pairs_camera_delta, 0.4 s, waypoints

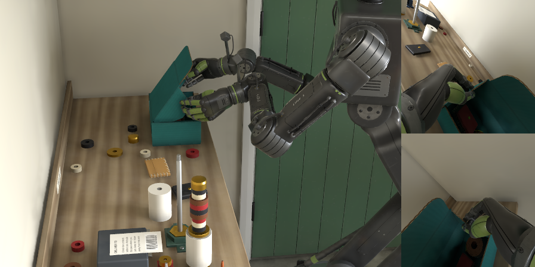R -65 -187 2129, -86 49 -16, -36 -35 87, 0, tips 16 38 124, 21 53 126, 4 51 125, -13 45 121, -27 49 109. L -47 -91 1941, -86 6 50, 41 -50 76, 3, tips 16 -34 125, 21 -51 126, 4 -52 126, -13 -49 122, -27 -49 109. Base. Camera 933, 0 -89 -45

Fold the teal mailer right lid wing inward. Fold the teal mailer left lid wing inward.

R: position x=+5 y=+9 z=+9 rotation rx=+3.5 ry=-7.6 rz=+8.3 thumb thumb_x=-3 thumb_y=+13 thumb_z=-5 index index_x=-1 index_y=-11 index_z=-4 middle middle_x=+0 middle_y=-2 middle_z=-1 ring ring_x=+0 ring_y=+1 ring_z=+1 little little_x=+0 little_y=+0 little_z=+0 | L: position x=+7 y=+12 z=+4 rotation rx=-4.9 ry=-1.0 rz=+5.8 grip=-3 thumb thumb_x=+0 thumb_y=-21 thumb_z=-7 index index_x=+0 index_y=+7 index_z=-3 middle middle_x=+0 middle_y=+6 middle_z=-2 ring ring_x=+1 ring_y=+2 ring_z=-1 little little_x=+0 little_y=-1 little_z=+0 | base forward=+0 left=+0 turn_left=+0.0
